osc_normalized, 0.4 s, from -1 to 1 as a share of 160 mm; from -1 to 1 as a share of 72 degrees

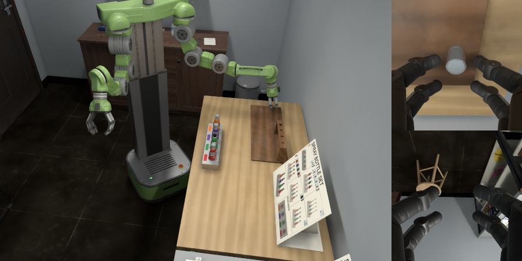R 522 -469 289, 43 -26 -87, 52 85 0, 40, tips 18 -28 146, 18 28 147, -18 28 146, -18 -28 146. L 483 642 38, 15 20 -97, -80 60 0, 38, tips 19 27 146, 18 -27 147, -18 -27 147, -18 27 147. Base. Camera 1704 -651 1254, -66 38 -65, 49 87 2

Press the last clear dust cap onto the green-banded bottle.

[0.000, 0.000, 0.000, 0.000, 0.000, 0.000, 0.36, 0.000, 0.000, 0.000, 0.000, 0.000, 0.000, 0.000, 0.000, 0.000, 0.000, 0.000, 0.000, 0.000, -0.002, 0.000, 0.000, 0.000, 0.000, 0.58, -0.001, -0.036, -0.004, 0.000, 0.042, -0.001, 0.000, 0.037, 0.000, 0.000, -0.040, 0.000, 0.000, 0.000, 0.000]
